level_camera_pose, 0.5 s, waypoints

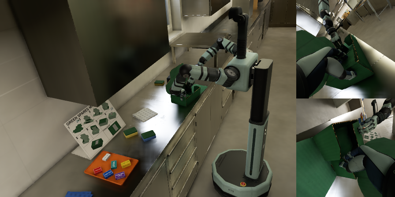R 251 1023 1965, -26 95 18, -59 -1 -81, 0, tips 14 34 103, 17 44 105, 4 42 104, -11 39 101. L 164 999 1761, 15 96 25, -45 29 -84, 50, tips 13 -9 105, 17 -70 106, 4 -71 105, -10 -70 102. Base. Camera 1975, -7 48 87, 99 14 0
R563756741474595518441499419000t500500500i500500500m500500500r500500500 L541750690515596525455529416050t500500500i500500500m500500500r500500500 B500500500

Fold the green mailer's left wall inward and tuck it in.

R563756741475595518441499419000t501510496i500493497m500498499r501499499 L540756693511599512438516423043t499497499i500503500m500506500r500504500
